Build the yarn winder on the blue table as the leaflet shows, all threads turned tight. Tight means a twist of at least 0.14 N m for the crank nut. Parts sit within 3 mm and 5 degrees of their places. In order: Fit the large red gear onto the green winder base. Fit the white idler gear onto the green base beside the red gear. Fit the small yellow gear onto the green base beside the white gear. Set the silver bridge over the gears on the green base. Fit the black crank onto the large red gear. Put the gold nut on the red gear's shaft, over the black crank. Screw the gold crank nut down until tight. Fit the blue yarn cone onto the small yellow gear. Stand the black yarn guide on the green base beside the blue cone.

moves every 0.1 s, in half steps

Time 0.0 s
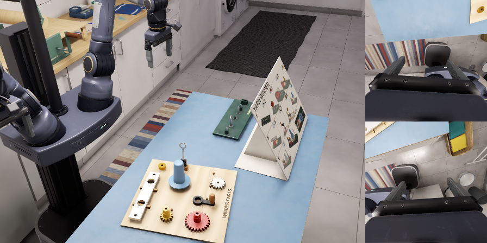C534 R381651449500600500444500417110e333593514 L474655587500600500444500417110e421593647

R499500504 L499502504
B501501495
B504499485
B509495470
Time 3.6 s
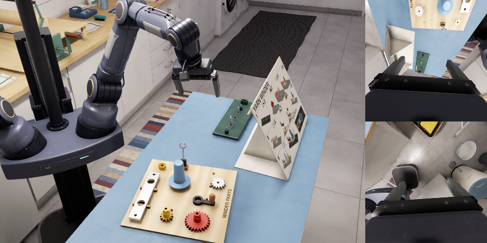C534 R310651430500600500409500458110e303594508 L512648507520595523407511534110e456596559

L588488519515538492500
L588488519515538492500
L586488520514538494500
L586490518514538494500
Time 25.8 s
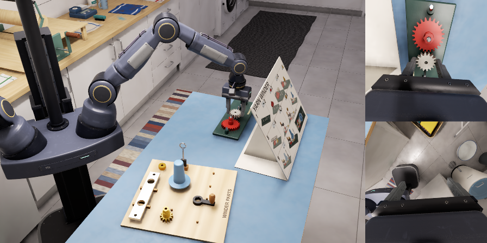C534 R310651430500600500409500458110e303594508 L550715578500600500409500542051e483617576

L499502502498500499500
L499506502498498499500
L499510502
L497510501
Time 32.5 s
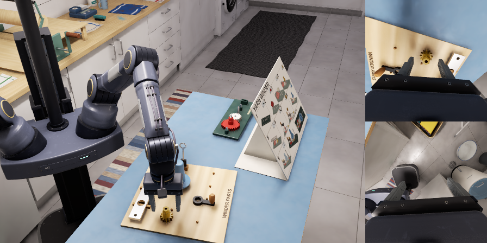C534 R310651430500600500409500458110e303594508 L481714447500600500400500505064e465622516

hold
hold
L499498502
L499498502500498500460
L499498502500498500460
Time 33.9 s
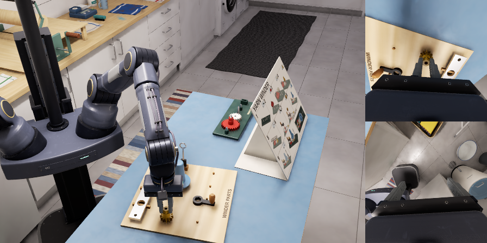C534 R310651430500600500409500458110e303594508 L481716447500600500400500505017e465623516

L499484502
L501466503
L501446504
L503432509
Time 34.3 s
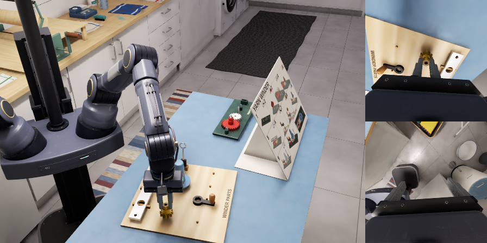C534 R310651430500600500409500458110e303594508 L482709447500600500400500505017e464620517

L511416524
L520406544
L530410564500498500500
L540424581
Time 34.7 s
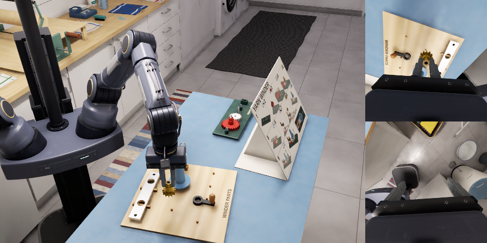C534 R310651430500600500409500458110e303594508 L485692455501600500400501504017e464612527

L544444593500496500500
L547458598
L550470603502498501500
L553478606502498501500
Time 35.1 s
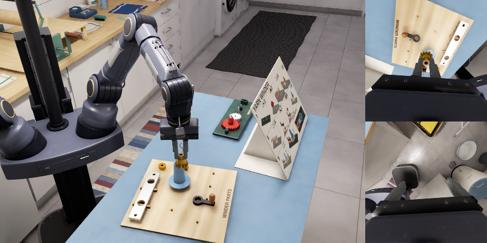C534 R310651430500600500409500458110e303594508 L494683471501600499400501503017e464604544

L553486606500496500500
L553490606500496500500
L552494608
L551498606500498500500
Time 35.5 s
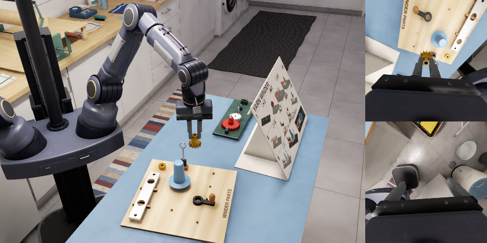C534 R310651430500600500409500458110e303594508 L507680495500600500400500500017e462600557

L552502608
L551504606500496500500
L551506606
L550506603502496501500
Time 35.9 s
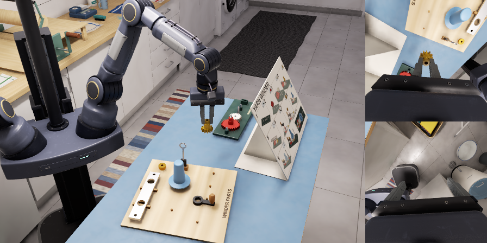C534 R310651430500600500409500458110e303594508 L518681517500600499400500498017e460599565

L551508606
L551510606501498498500
L552512608501498498500
L551514606500496500500
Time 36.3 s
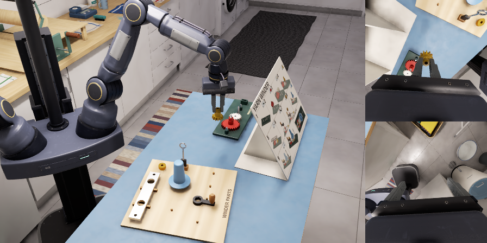C534 R310651430500600500409500458110e303594508 L529683538500600500400500497017e461599569

L551516606
L550516603501498498500
L550518608501498498500
L549520605501496498500
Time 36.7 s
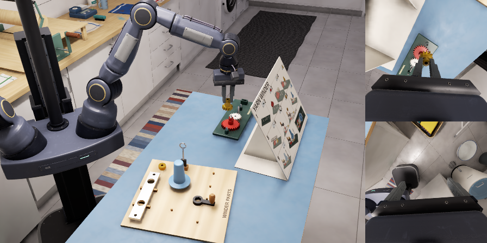C534 R310651430500600500409500458110e303594508 L540687560500600500400500495017e467603570

L550526603
L550530603500498500500
L544538593500498500500
L538546585
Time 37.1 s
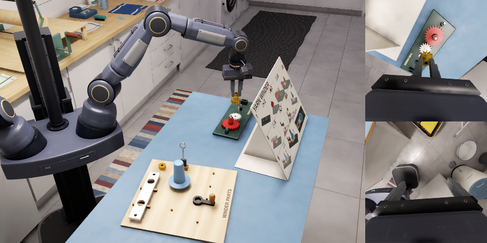C534 R310651430500600500409500458110e303594508 L549693578500600500400500493017e477611573

L525546556501498498500
L514542529
L505524510
L499508504
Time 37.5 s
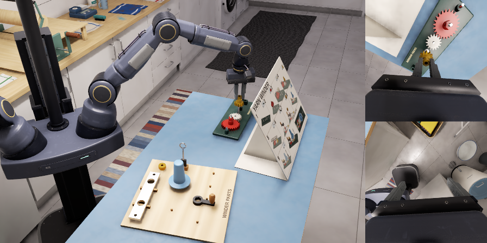C534 R310651430500600500409500458110e303594508 L555702588500600500400500492017e482617575

L496498501
hold
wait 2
L498498499
hold
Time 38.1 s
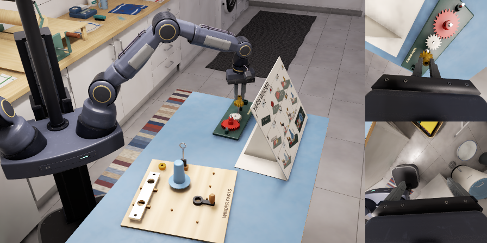C534 R310651430500600500409500458110e303594508 L555702588500600500400500492017e482616575

hold
hold
L496502501
L496506501
L497508501
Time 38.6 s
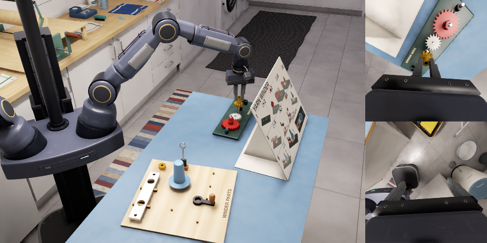C534 R310651430500600500409500458110e303594508 L554703588500600500400501492017e482616575

L497510501
L497510501
L497508501
L497506501
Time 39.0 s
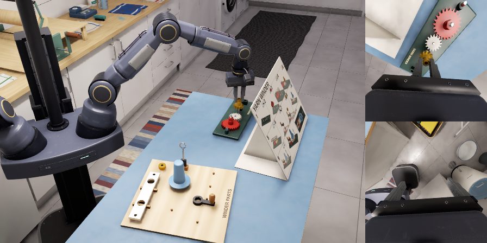C534 R310651430500600500409500458110e303594508 L554706588500600500400500492017e483617575

hold
hold
hold
L497510501
L497524501
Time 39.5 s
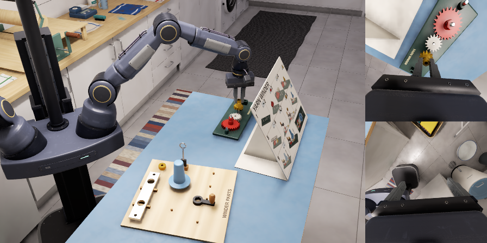C534 R310651430500600500409500458110e303594508 L554708588501600500400501492017e483617575

L497526501
L497518501
L497518501
L497520501
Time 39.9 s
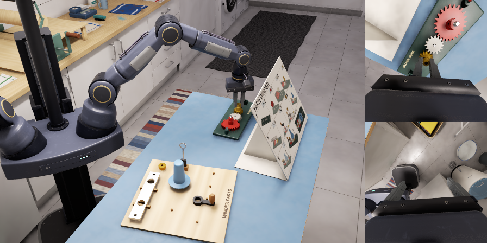C534 R310651430500600500409500458110e303594508 L554712588501600500400501492017e484619575

L497514501
hold
hold
L497500501500500500539
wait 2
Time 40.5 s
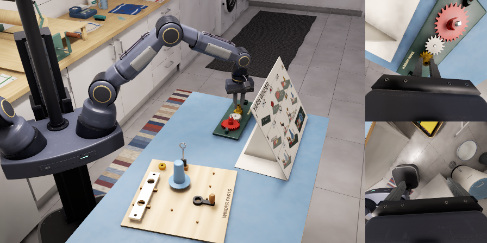C534 R310651430500600500409500458110e303594508 L554713588501600500400501492019e485620575

hold
hold
hold
hold
hold
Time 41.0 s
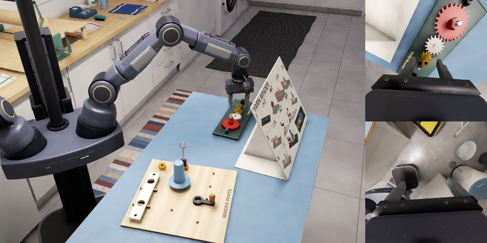C534 R310651430500600500409500458110e303594508 L554714588500600500400500492056e485620575

L498490499
L498478499
L491466495500502500500
L479456487
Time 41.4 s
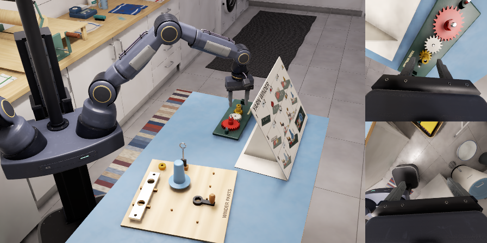C534 R310651430500600500409500458110e303594508 L554710588500600500400500492056e484618575

L457456470500504500500
L433462452500504500500
L417472437500506500500
L412482433500506500500
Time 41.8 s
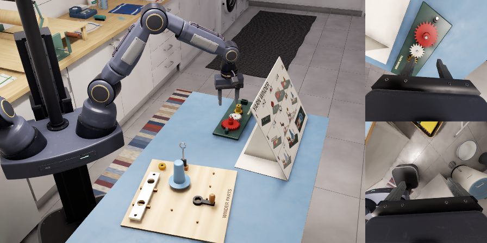C534 R310651430500600500409500458110e303594508 L542703579501600500400501495056e473607573

L411490430500508500500
L413494431499508502500
L412496427499506502500
L412498425499506502500
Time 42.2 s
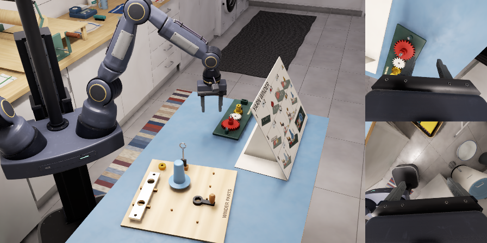C534 R310651430500600500409500458110e303594508 L521701562500600501400500501056e459598574

L414502425500506500500
L418502426498508499500
L417504424497508501500
L417504422499506502500
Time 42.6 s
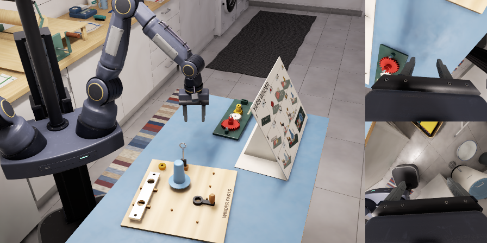C534 R310651430500600500409500458110e303594508 L504702547500600500400500506056e451595576

L420506421499506502500
L422506419500506500500
L425506418500508500500
L424508414499508502500
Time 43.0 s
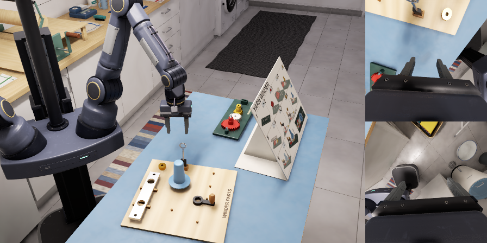C534 R310651430500600500409500458110e303594508 L488704530501600501401501511056e449594576

L430508415497506501500
L432508414497506501500
L436508409500506500500
L441510406500506500500
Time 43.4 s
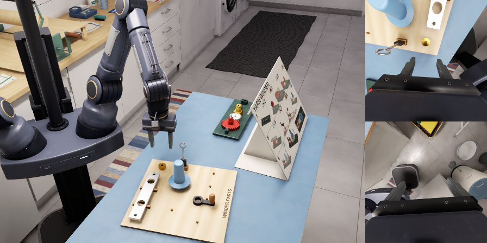C534 R310651430500600500409500458110e303594508 L474706511501600501401501515056e454596569

L446512404499506502500e540520437
L451512401497506501500e539524428
L459512397498508499500
L467514398498508499500
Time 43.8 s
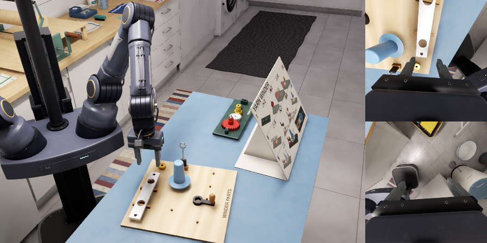C534 R310651430500600500409500458110e303594508 L464708490501600500402501521056e461600554

L480518397499506502500
L493522401499506502500
L499524416
L503528444498504499500
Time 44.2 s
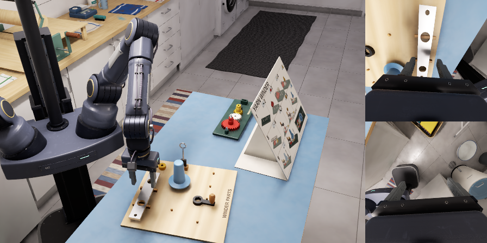C534 R310651430500600500409500458110e303594508 L462713471500600501403499524056e465608537

L504522472
hold
L502500501
hold
hold
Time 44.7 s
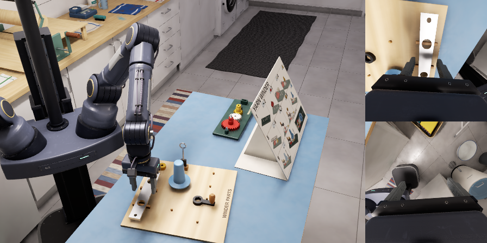C534 R310651430500600500409500458110e303594508 L463715469500600500403500525056e466610533

hold
hold
L501500504
hold
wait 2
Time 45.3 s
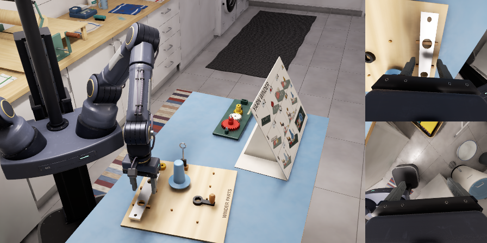C534 R310651430500600500409500458110e303594508 L463716469500600500403500525056e466610533

L502506501
L502516501
L502526501
L499528502
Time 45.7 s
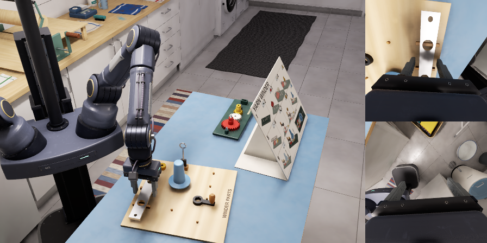C534 R310651430500600500409500458110e303594508 L463719469500600500403500525056e467612531

L499516502
L499506502
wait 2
L499498502500500500460
L499498502500500500460
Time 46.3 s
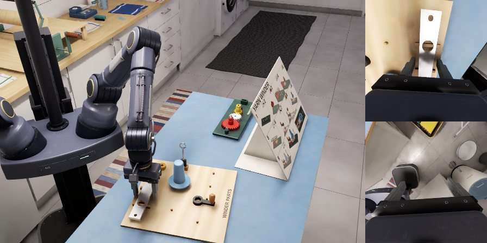C534 R310651430500600500409500458110e303594508 L463721469500600500403500525056e467613530

L499498502500500500460
L499498502500500500460
L499498502500500500461
hold
L499496502
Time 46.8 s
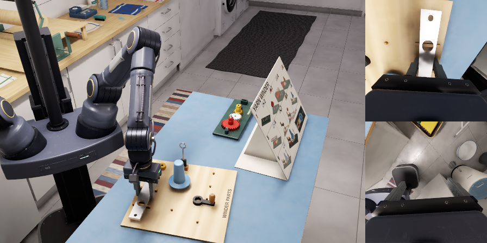C534 R310651430500600500409500458110e303594508 L463721469500600500403500525037e467613530

L499482502
L501468504
L502460521
L503458545500502500500
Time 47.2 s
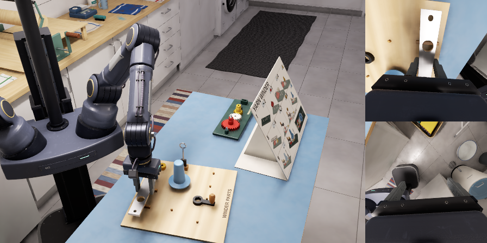C534 R310651430500600500409500458110e303594508 L463717470500600500403500525037e466610533

L506462575500504500500
L509470599500504500500
L514476611500504500500
L517480612
